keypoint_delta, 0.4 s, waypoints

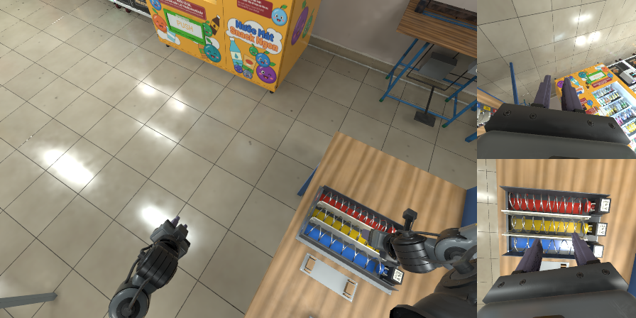R 435 753 100, 18 94 29, 95 -9 -30, 58. L -184 720 131, -4 82 57, -63 -46 62, 24. Base. Camera 940, 0 90 45, 100 0 0

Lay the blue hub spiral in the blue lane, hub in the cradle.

R503491503 L500500500499499499499499499 B500500500
